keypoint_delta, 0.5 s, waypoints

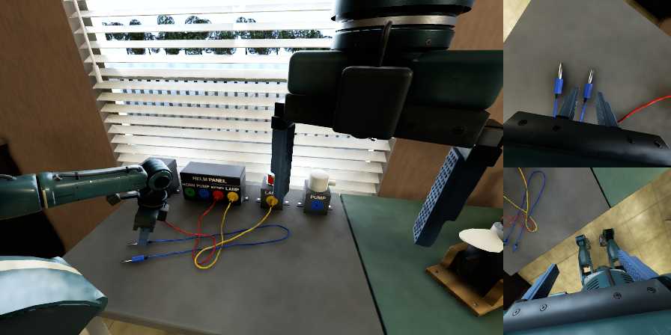R 84 119 155, 0 100 0, 87 0 -50, 110. L -302 457 440, -34 94 -5, -17 -1 98, 32. Base. Camera 489, 0 47 88, 100 0 0

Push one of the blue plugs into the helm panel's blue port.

R500500500500500500500500500 L497517500499499500499499500 B500500500
